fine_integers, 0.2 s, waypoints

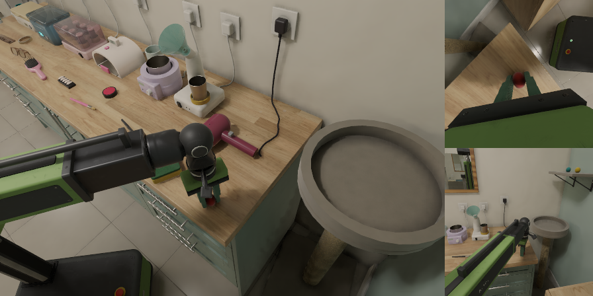R 672 112 863, 0 0 -100, -95 -30 0, 30. Camera 722 -274 1538, 0 64 -76, 99 -10 -8
67176,11156,86256,-25327,18529,38,2964

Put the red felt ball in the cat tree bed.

67158,11164,90355,-25385,18573,-111,2949
